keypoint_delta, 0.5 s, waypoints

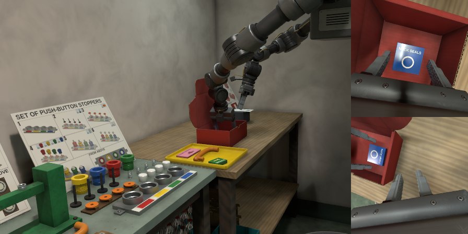R 328 285 1737, -35 93 -9, 1 10 99, 30. L 229 372 1598, 20 92 35, 87 0 -49, 82. Base. Camera 1160, -1 18 98, 100 5 0

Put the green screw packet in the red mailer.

R500500500 L488425450495505486500504494 B500500500
